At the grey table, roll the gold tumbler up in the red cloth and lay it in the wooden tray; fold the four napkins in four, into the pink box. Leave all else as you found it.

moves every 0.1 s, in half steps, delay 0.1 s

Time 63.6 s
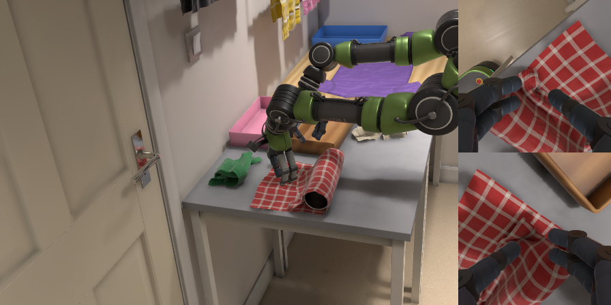C528 R534683618504600498592497538028t500477646i512522646m488522647e627611597 L509683564504600498462503592027t500523645i512478647m488478647e587616505

R509462505 L509462487
R509470502 L511470491
L508484494
hold
hold
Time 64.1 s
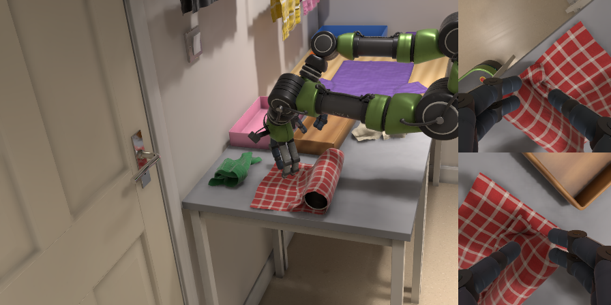C528 R535677619505600498592497538028t500477646i512522646m488522647e630613596 L511677562504600498462503592027t500523645i512478647m488478647e590618503

R501498499
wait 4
L503496500
Re499508501 Le494506503
R503496500e499514501 Le494512503
Re499522501 Le494520503
Re499524501 Le494522503
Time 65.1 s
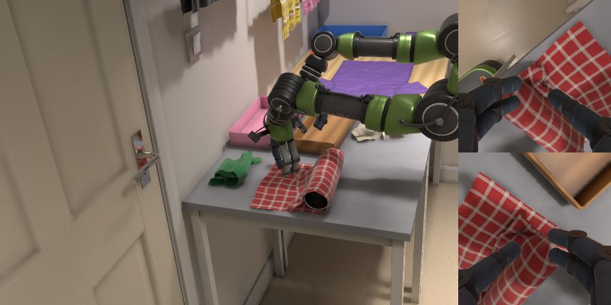C528 R535677619505600498592497538028t500477646i512522646m488522647e630614596 L511677562505600498462504592027t500523645i512478647m488478647e590619503

Re497528503 Le494526503
Re497530503 Le494530503
Re496534502 Le493534505
Re496538502 L501496499e492536503
Re494542503 Le490540505
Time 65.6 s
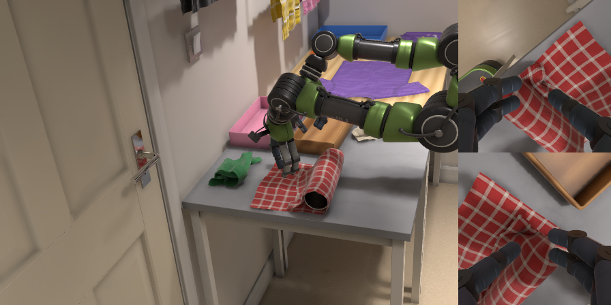C528 R535677619505600498592497538028t500477646i512522646m488522647e630621596 L511677562504600498462504592027t500523645i512478647m488478647e590626503

Re494544503 Le490542505
Re492544503 Le489544506
Re492544503 Le489544506
Re490544505 Le488542508
Re490542505 Le488542508
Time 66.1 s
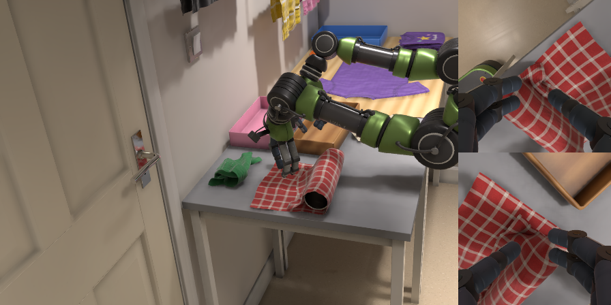C528 R535677619505600498592497538028t500477646i512522646m488522647e630631597 L511676562504600498462503592027t500523645i512478647m488478647e589636503

Re489542506 Le485540508
Re487542505 Le485540508
Re486540506 Le483540509
Re486540506 Le483540509
Re486540506 Le483540509
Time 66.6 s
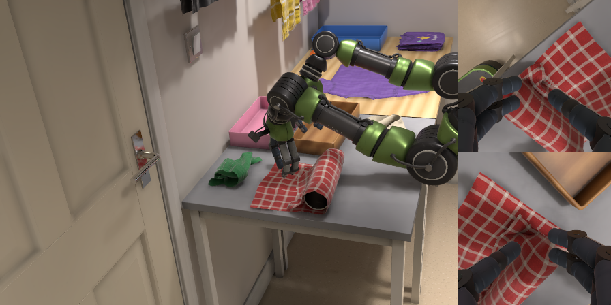C528 R535677619504600498592497538028t500477646i512522646m488522647e628641597 L511676562504600498462503592027t500523645i512478647m488478647e586646505

Re486540506 Le482538511
Re485538508 Le482538511
Re483538506 L503500500e482538511
Re486534506 Le483534509
R501500499e487528505 Le483526509
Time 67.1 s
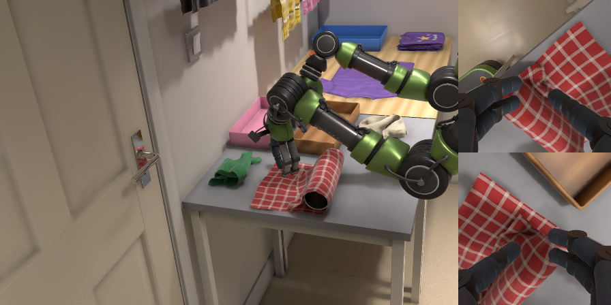C528 R535677619505600498592497538028t500477646i512522646m488522647e625650598 L511677562504600498462503592027t500523645i512478647m488478647e583655506

Re489522506 Le486520506
Re490518505 Le489516506
hold
Re494510503 L501500499e492510503
Le492506503
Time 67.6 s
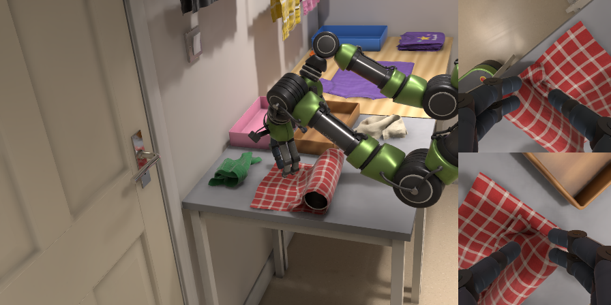C528 R535677619505600498592497538028t500477646i512522646m488522647e623656599 L511677562504600498462504592027t500523645i512478647m488478647e581660508

hold
hold
hold
R503498497502498504500t500497500i500503500m500504500 L501500499
R504494496506496508500t500488500i500512500m500512500 L499500499
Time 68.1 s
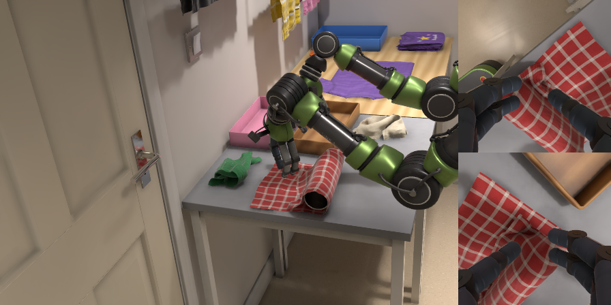C528 R535677619505600498592497538028t500477646i512522646m488522647e622657599 L511677562505600498462504592027t500523645i512478647m488478647e581661508

R505492491509492511500t500480500i500520500m500520500 L496500499500498500500
R505488488515490513500t500480500i500520500m500520500 L494500500
R505486483518486516500 L493500499
R505484480522484520500 L490500499501498501500
R505488477522482523500 L487500499
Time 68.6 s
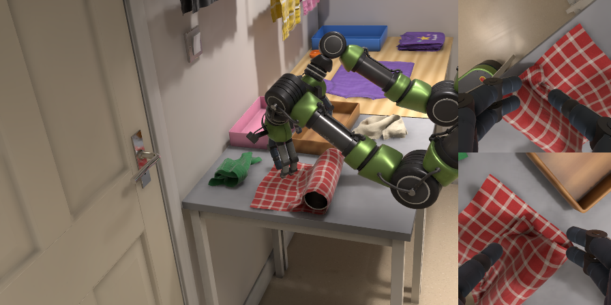C528 R535675617496600506590501544069t500456646i512543647m488542647e625660597 L509677562505600498461504592027t500523645i512478647m488478647e580661508

R505488477522482523500 L487500499
R503490479522482523500m500501500 L489500501501498501500
R502492477522482523500 L489500501
R500494476524480522500 L489500501500498503500
R499496475525480523500 L487500499499498501500
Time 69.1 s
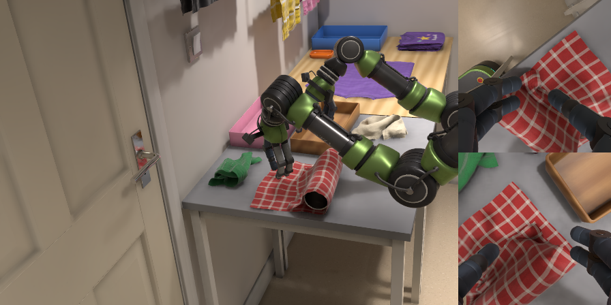C528 R535672613477595521582508556074t500454646i512545647m488545647e633666591 L506677562504600499460503591027t500523645i512478647m488478647e579660508

R499496475524480522500 L487502499
R499498475522480523500 L487502499501498501500
R497500473522480523500 L489500501501498501500
R494500473522480523500 L489500501
R494500473522480523500 L489500501500498503500
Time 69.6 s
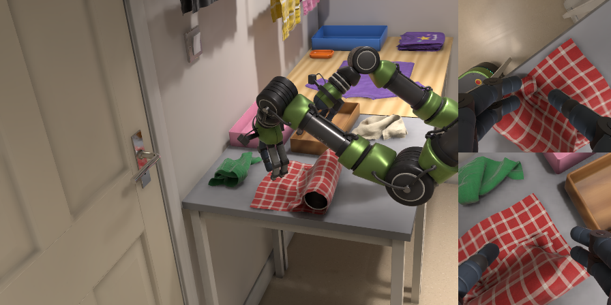C528 R534672608457585532571509570074t500454646i512545647m488545647e642671586 L503678562503600499458502591027t500523645i512478647m488478647e577659508

R493502475522480523500 L489500501
R491504471524480522500 L489500501501496501500
R489506471524480522500 L489500501
R487510469522480523500 L490500499
R487516467522480523500 L489500501500498503500
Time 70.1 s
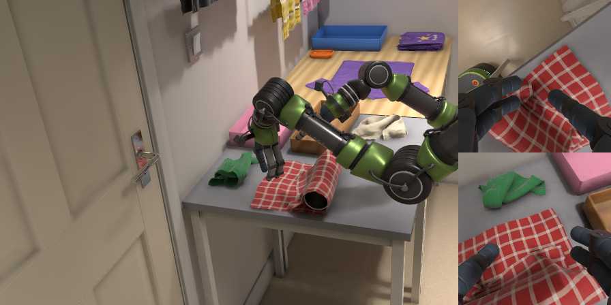C528 R531672602439570538558507581074t500454646i512545647m488545647e651675582 L500678562502600500457501590027t500523645i512478647m488478647e576658509

R487518467522480523500 L489500501
R486520465522480523500 L489502501
R484522467524480524500 L489502501500498500500
R486526468524482524500 L487500499501498501500
R487528469522482523500 L487498499
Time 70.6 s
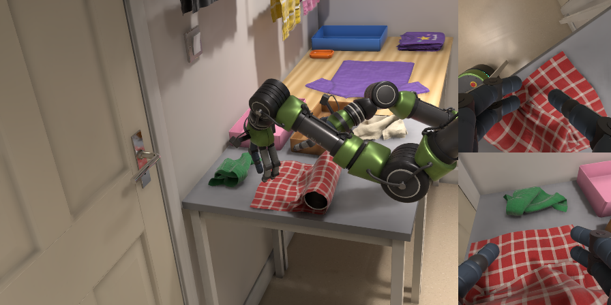C528 R527676595422551537544501590074t500454646i512545647m488545647e659677580 L497679562502600500456501590027t500523645i512478647m488478647e574657509

R489530471522482523500 L489500498501498501500
R490532475519482520500 L490500499
R492534482518486519500 L492500500
R494530486513488515500 L494500500499498501500
R497526489509492511500 L497500500
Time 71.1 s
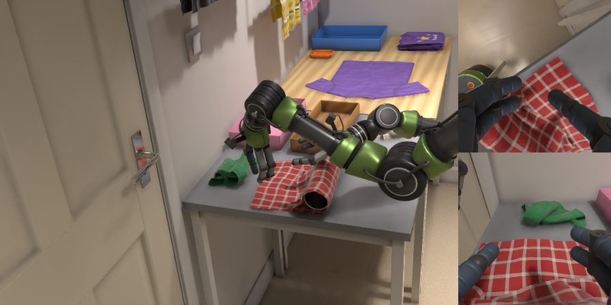C528 R524682588411531533532492594074t500454646i512545647m488545647e665678579 L494679562501600500454500589027t500523645i512478647m488478647e573655509

R498514493506494505500
hold
R501500499
hold
hold
R503502500
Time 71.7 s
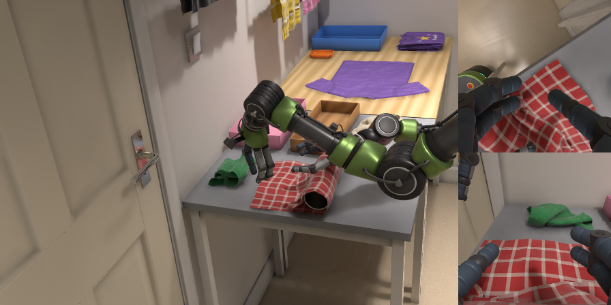C528 R523686587408525531529489595074t500454646i512545647m488545647e665679579 L494679562501600500454501589027t500523645i512478647m488478647e573655509

R503506500
R503512500
R503514500
R503516500
R503516500
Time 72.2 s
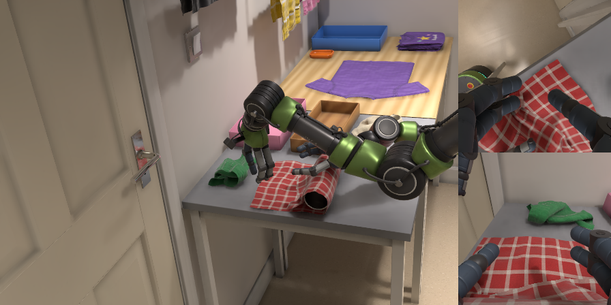C528 R523688587408525531529489595074t500454646i512545647m488545647e666679579 L494679562501600500454501589027t500523645i512478647m488478647e573655509

R503516500
R503512500
R504512498
R504510498
R503508497
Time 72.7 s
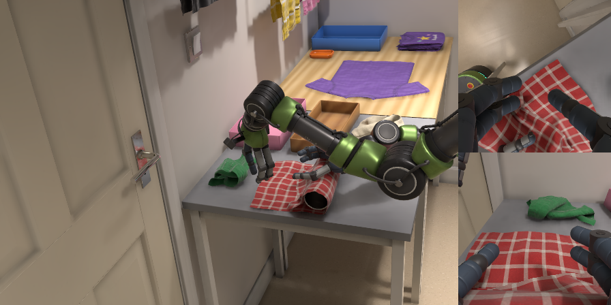C528 R524691587408525531529489595074t500454646i512545647m488545647e666679579 L494679562501600500454501589027t500523645i512478647m488478647e573655509

hold
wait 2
R506502500
R510502498
R518500495
R525498490
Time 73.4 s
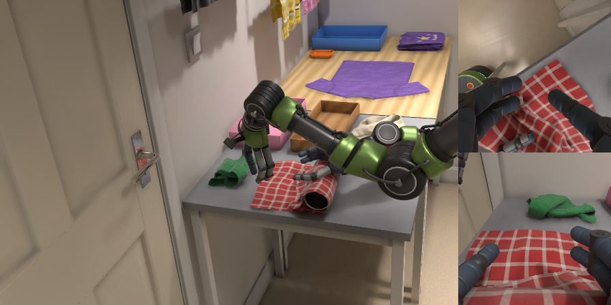C528 R524692587408526530529490595074t500454646i512545647m488545647e667679579 L494679562501600500454501589027t500523645i512478647m488478647e573655509

R531498490t500499499
R532498489
R532496489
R532496489
R532496489
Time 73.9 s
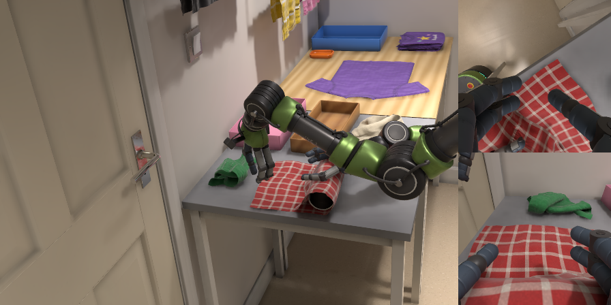C528 R530691585408526530529490595075t500453645i512545647m488545647e672679578 L494679562501600500454501589027t500523645i512478647m488478647e573655509

R532496489
R532498489t500500501
R532498489
R532500489
R532500489
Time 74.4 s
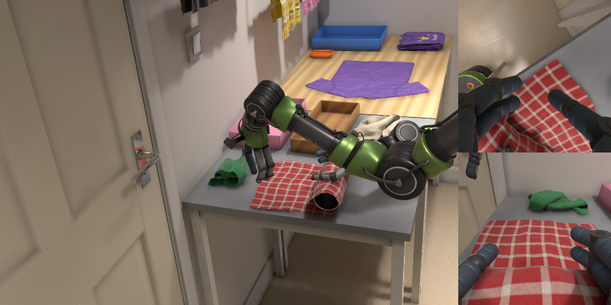C528 R536691583408526530529490595075t500453645i512545647m488545647e679680578 L494679562501600500454501589027t500523645i512478647m488478647e573655509

R532498489
R531496490t500501500
R529498491
R524498492
R517498494
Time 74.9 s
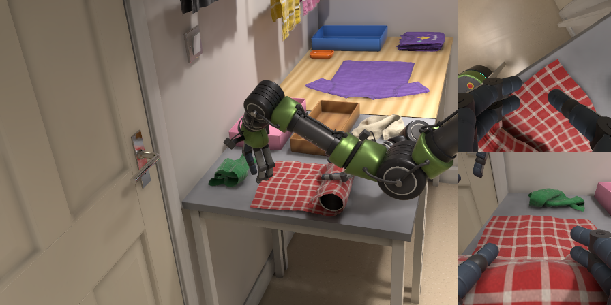C528 R543690580408526530529490595075t500453646i512545647m488545647e686679577 L494679562501600500454501589027t500523645i512478647m488478647e573655509

hold
hold
hold
hold
R499502501
R492506503
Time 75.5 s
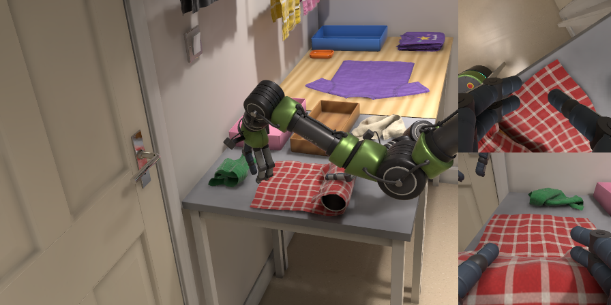C528 R545690580408525530529489595074t500453646i512545647m488545647e687679577 L494679562501600500454501589027t500523645i512478647m488478647e573655509

R483508506
R476510508
R472512510
R471512511 L500498500
R471514511
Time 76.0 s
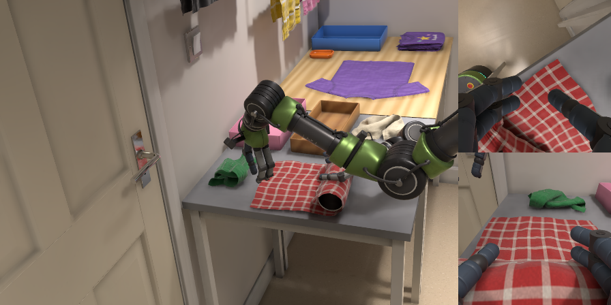C528 R540690581408525530529490595074t500454646i512545647m488545647e683680577 L494679562501600500454501589027t500523645i512478647m488478647e573655509

R472514510
R472514510
R472514510t500500499
R471514511t500499499
R471514511
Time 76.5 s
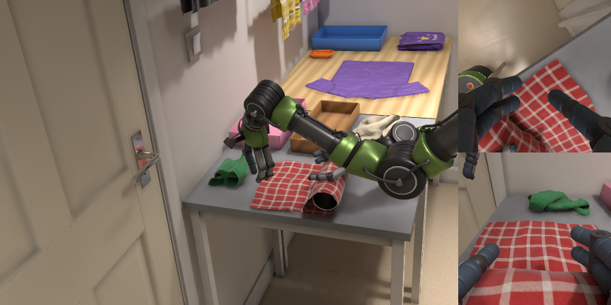C528 R533691584408526530529491595074t500454645i512545647m488546647e676680578 L494679562501600500454500589027t500523645i512478647m488478647e572655509

R469514510t500499500
R471512509
R471512509
R471514509
R471514509t500499501
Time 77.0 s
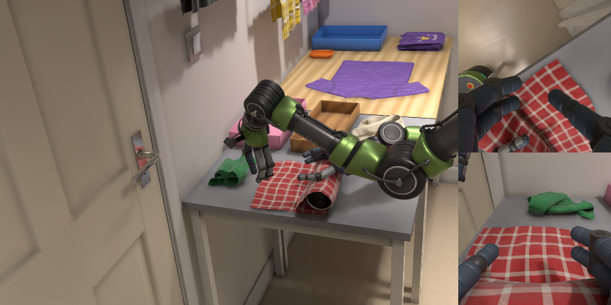C528 R526692586408526530529491595074t500454645i512545647m488546647e669679578 L494679562501600500454501589027t500523645i512478647m488478647e572655509

R471512509
R472512510
R472512510
R476512508
R483510506
